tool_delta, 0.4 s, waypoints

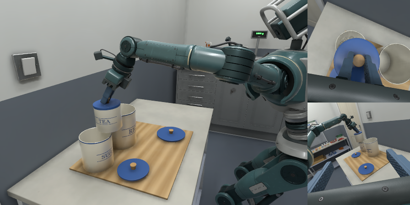R 381 130 1144, -76 7 -65, -64 6 76, 110. L -169 224 641, -49 86 13, 21 -3 98, 22. Base. Camera 505, 0 35 94, 100 0 0

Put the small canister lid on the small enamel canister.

R500500500500500500500 L528481547501503499478 B500500500
